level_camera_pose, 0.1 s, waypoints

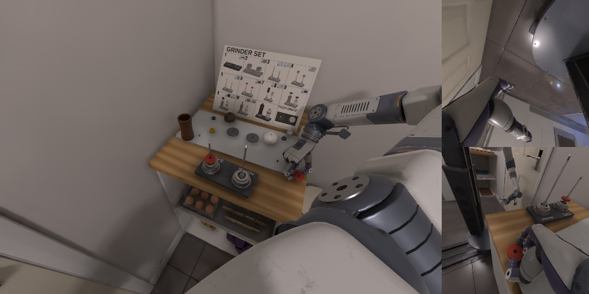R 274 544 359, 14 90 -40, -94 0 -34, 20, tips 17 22 107, 17 69 108, 7 45 63, -10 41 57, -22 41 52. L -213 831 -156, 57 21 -80, 48 -87 12, 96, tips 15 12 123, 21 -106 124, 4 -106 125, -13 -107 122, -28 -104 102. Base. Head -37 47. Camera 1413, 0 73 68, 100 0 0
R568636340514590460406500466020t500500500i500500500m500500500r500500500l500500500 L447708211557521420548413512096t500500500i500500500m500500500r500500500l500500500 B500500500 E500500

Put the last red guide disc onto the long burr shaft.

R560616339514591460406500466005t500504499i501494498r500502499l500500499 E498501
